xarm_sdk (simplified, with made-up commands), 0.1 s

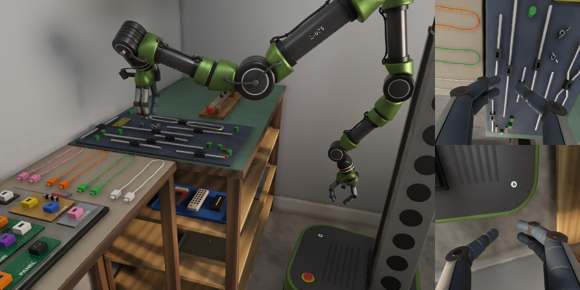R 102 -221 415, 12 0 -99, 99 0 12, 30, tips 0 -24 146, 12 23 147, -12 23 147. L 671 346 917, 1 0 -100, 14 -99 0, 24, tips 0 21 145, 12 -20 147, -12 -20 147. Base. Camera 58 1133 1260, 39 -82 -42, -90 -43 0
right.set_servo_cartesian([102.4, -221.1, 415.2, 173.0, 0.0, 90.2])
right.set_gripper_position(203)
right.move_thumb(0.0, -23.9, 145.5)
right.move_index(11.5, 23.3, 146.9)
right.move_middle(-11.5, 23.3, 146.9)
left.set_servo_cartesian([671.5, 345.9, 917.1, -180.0, -0.4, 8.3])
left.set_gripper_position(161)
left.move_thumb(0.0, 21.1, 145.4)
left.move_index(11.5, -19.8, 146.8)
left.move_middle(-11.5, -19.8, 146.8)
base.move(0.0, 0.0, 0.0)

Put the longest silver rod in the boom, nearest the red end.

right.set_servo_cartesian([102.5, -221.1, 415.1, 173.1, 0.0, 90.2])
right.set_gripper_position(202)
right.move_thumb(0.0, -24.4, 146.2)
left.set_servo_cartesian([672.7, 349.2, 895.4, -180.0, -0.4, 8.3])
left.set_gripper_position(159)
left.move_thumb(0.0, 21.5, 145.5)
left.move_index(11.5, -19.8, 147.0)
left.move_middle(-11.5, -19.8, 147.0)
base.move(-0.3, 0.1, 0.0)
